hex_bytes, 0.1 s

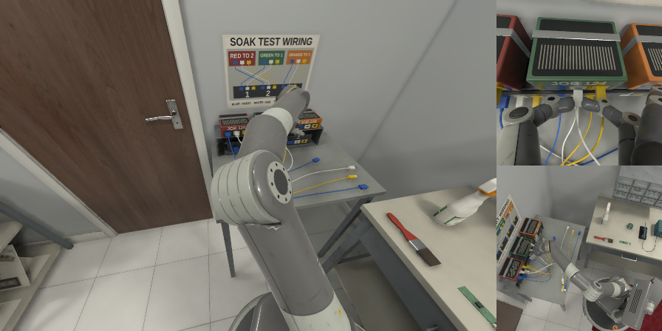R 137 420 711, -4 77 63, 99 -5 12, 10, tips 0 -19 157, 30 122 159, 0 13 160, -30 128 154. Base. Head 17 41. Camera 558, 1 67 74, 100 -1 0

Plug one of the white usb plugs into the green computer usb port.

815802819800800800FFF800800800800800800800800800800800800800800800800800
